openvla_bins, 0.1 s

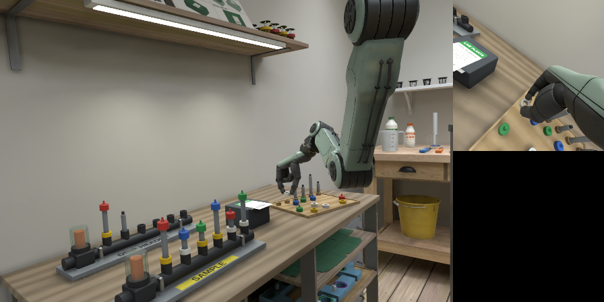R 244 154 1300, -2 100 6, -77 -5 63, 7, tips 20 38 149, 21 77 150, 8 52 83, -13 49 74. Base. Camera 378, -6 -99 -10

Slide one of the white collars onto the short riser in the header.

114 121 119 128 128 128 0 128 128 128 128 128 128 128 128 127 128 129 126 128 128 128
